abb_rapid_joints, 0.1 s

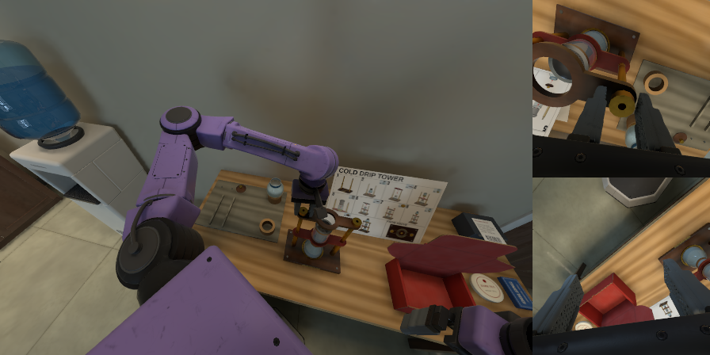R joints 151 57 62 142 -20 -100 105, 281 -159 414, 0 0 -100, 0 100 0, 94. L joints 107 55 75 124 -51 -101 135, 410 173 301, 0 0 -100, -60 80 0, 35. Torso joints 818. Base. Head 43 48. Camera 108 54 793, 49 46 -74, 68 -73 0
T_ROB_R: MoveAbsJ [151.1,57.1,61.8,142.2,-20.3,-100.1,105.4], vmax, fine, tool0;
T_ROB_R: g_MoveTo 94.0;
T_ROB_L: MoveAbsJ [107.4,55.2,74.5,123.9,-51.3,-100.6,134.9], vmax, fine, tool0;
T_ROB_L: g_MoveTo 35.1;
Set_torso [818.3];
Set_base [0.0,0.0,0.0];
Set_head [43.0,47.9];

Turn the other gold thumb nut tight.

T_ROB_R: MoveAbsJ [151.0,57.1,61.8,142.2,-20.3,-100.1,105.3], vmax, fine, tool0;
T_ROB_L: MoveAbsJ [105.3,55.5,76.8,123.8,-51.3,-102.1,117.4], vmax, fine, tool0;
T_ROB_L: g_MoveTo 22.1;
